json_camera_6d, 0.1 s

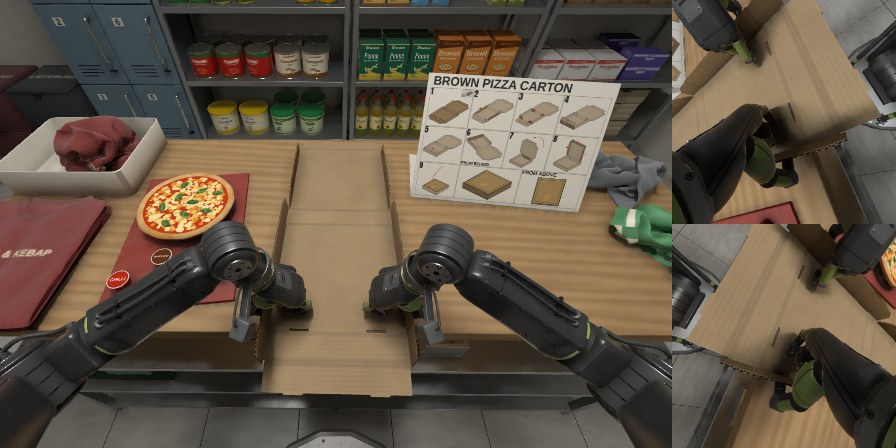R 124 176 594, 38 60 71, -90 7 43, 26, tips 17 19 106, 16 76 108, 6 44 74, -10 40 66, -22 39 59. L -119 172 596, -37 59 72, -91 -8 -41, 26, tips 16 -19 106, 16 -76 108, 6 -44 74, -10 -40 66, -21 -39 60. Base. Head 0 49. Camera 578, 0 -66 -75
{"right": {"position": [0.124, 0.176, 0.594], "rotation": [-0.207, 0.799, -0.565, -0.902, 0.069, 0.427], "gripper": 0.026, "thumb": [0.017, 0.019, 0.106], "index": [0.016, 0.076, 0.108], "middle": [0.006, 0.044, 0.074], "ring": [-0.010, 0.040, 0.066], "little": [-0.022, 0.039, 0.059]}, "left": {"position": [-0.119, 0.172, 0.596], "rotation": [0.182, 0.804, -0.567, -0.910, -0.080, -0.406], "gripper": 0.026, "thumb": [0.016, -0.019, 0.106], "index": [0.016, -0.076, 0.108], "middle": [0.006, -0.044, 0.074], "ring": [-0.010, -0.040, 0.066], "little": [-0.021, -0.039, 0.060]}, "base": [0.000, 0.000, 0.000], "head": [-0.002, 0.850]}

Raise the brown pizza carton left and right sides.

{"right": {"position": [0.125, 0.156, 0.612], "rotation": [-0.260, 0.824, -0.503, -0.883, 0.007, 0.469], "gripper": 0.024, "thumb": [0.016, 0.019, 0.105], "index": [0.016, 0.076, 0.108], "middle": [0.006, 0.044, 0.075], "ring": [-0.010, 0.040, 0.066], "little": [-0.021, 0.039, 0.059]}, "left": {"position": [-0.112, 0.153, 0.613], "rotation": [0.245, 0.829, -0.503, -0.892, -0.010, -0.452], "gripper": 0.025, "thumb": [0.017, -0.018, 0.105], "index": [0.016, -0.076, 0.108], "middle": [0.006, -0.044, 0.074], "ring": [-0.010, -0.040, 0.065], "little": [-0.021, -0.039, 0.059]}, "base": [0.000, 0.000, 0.000], "head": [0.001, 0.848]}
